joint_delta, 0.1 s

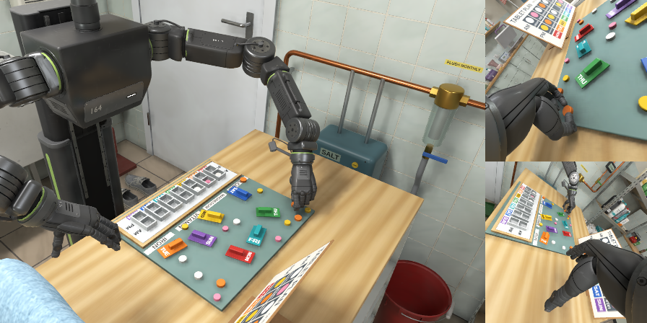R joints 118 81 -118 103 120 -61 -46, 466 -344 160, 0 0 -100, 50 87 0, 81, tips 13 -10 103, 18 89 104, 3 90 105, -11 90 102, -24 88 86. L joints 87 37 -110 71 113 -34 -30, 627 159 11, 0 1 -100, -62 79 0, 7, tips 14 -25 90, 15 -52 91, 6 -36 60, -8 -34 53, -18 -33 48. Torso joints 697. Base. Camera 967 -589 699, -47 68 -57, 80 60 5

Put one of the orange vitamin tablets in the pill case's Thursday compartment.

Rt500500500r500500500 L517506496518494494517498t500498499i500502499m500500499r500499498l500500500 B500500500
